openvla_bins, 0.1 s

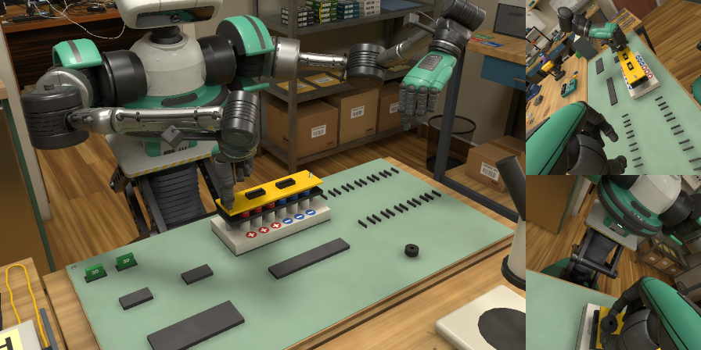R -65 39 933, 2 87 49, -22 -47 86, 10, tips 15 28 125, 15 63 126, 6 43 74, -10 40 66, -21 39 59. L 300 -109 1028, 3 87 49, 75 -34 57, 11, tips 15 -29 124, 16 -65 126, 6 -43 74, -10 -40 66, -22 -39 60. Base. Camera 1475, -3 -87 -49

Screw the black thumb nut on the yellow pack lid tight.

128 128 128 128 142 135 0 129 132 127 129 125 127 128 128 127 128 128 127 128 128 127 128 128 128 128 128 128 29 128 128 128 128 128 128 128 128 128 128 128 128 128 128 128 128 128 128
